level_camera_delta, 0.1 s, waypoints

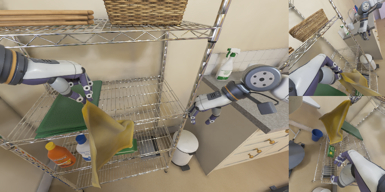R 224 352 278, 5 100 -1, -97 5 22, 36, tips 15 21 125, 24 73 125, 6 72 125, -10 40 66, -21 39 59. L -165 198 241, 14 97 19, -59 23 -77, 0, tips 15 -37 126, 25 -50 126, 8 -51 127, -10 -43 56, -22 -42 51. Base. Head -11 39. Camera 507, 0 63 78, 100 0 0

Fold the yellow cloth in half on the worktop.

R500500500499499501501t500501500i500500500m500500500r500500500l501500499 L495395500512488491500t501480493i497508497m497510495r500500500l501501501 B500500500 E504499
